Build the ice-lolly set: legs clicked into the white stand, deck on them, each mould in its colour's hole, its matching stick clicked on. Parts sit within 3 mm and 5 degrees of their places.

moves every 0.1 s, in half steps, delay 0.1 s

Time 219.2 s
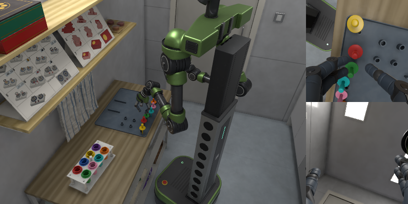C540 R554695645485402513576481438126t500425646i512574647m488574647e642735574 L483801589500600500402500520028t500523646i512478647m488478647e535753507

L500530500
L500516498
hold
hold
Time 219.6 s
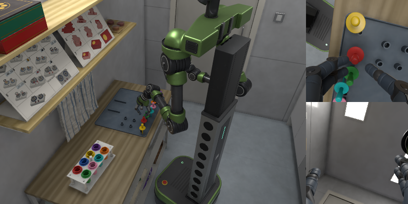C540 R554695645485402513576481438126t500425646i512574647m488574647e642735574 L483807589500600500402500519028t500523646i512478647m488478647e535753507

hold
L502518502
L502536502500502500500t500497500i500503500m500503500
L502552502t500498499i500503499m500503499
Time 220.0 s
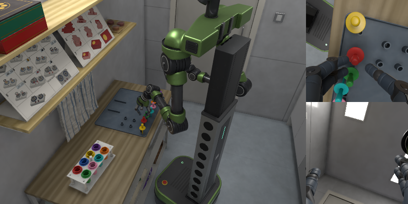C540 R554695645485402513576481438126t500425646i512574647m488574647e642735574 L483809589500600500402500519028t500523646i512478647m488478647e535753507

L500554502t500497500i500503500m500503500
L500548500t500498499i500502499m500502499
L500538500t500501500i500501500m500501500
L500524500t500500501
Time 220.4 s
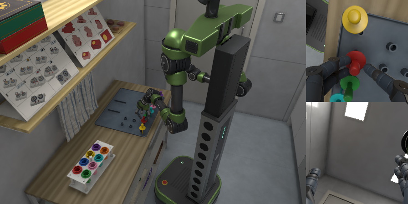C540 R554695645485402513576481438126t500425646i512574647m488574647e642735574 L483817589500600500402500520022t500520645i512481646m488481646e535753507

hold
Lt500499500
Lt500496500i500504500m500504500
Lt500494500i500505500m500505500
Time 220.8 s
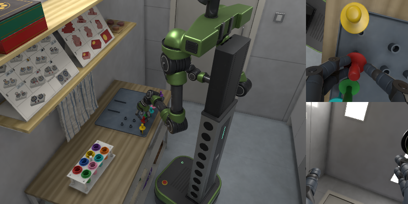C540 R554695645485402513576481438126t500425646i512574647m488574647e642735574 L483820590500600500402500520021t500520646i512482647m488482647e535753508

Lt500495500i500505500
Lt500494500i500505500m500505500
Lt500494500i500505500m500505500
Lt500499500i500505500m500505500
